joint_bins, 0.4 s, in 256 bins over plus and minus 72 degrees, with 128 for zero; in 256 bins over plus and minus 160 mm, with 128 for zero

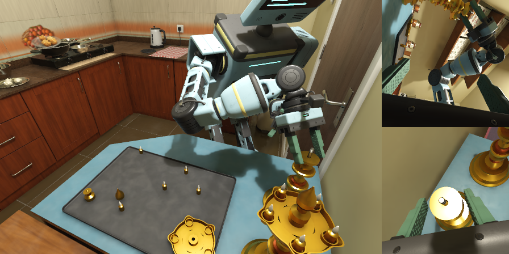R joints 98 37 -53 108 -137 98 56, 621 -208 225, 64 -4 -77, -7 -100 -1, 60. L joints 9 10 -32 130 -102 24 -154, 348 -37 122, 53 -82 21, 2 26 96, 110. Torso joints 380. Base. Camera 858 -633 578, -77 31 -56, 38 93 -1

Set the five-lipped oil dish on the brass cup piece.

129 128 128 130 129 130 129 148 128 128 128 128 128 128 128 255 128 128 128 128
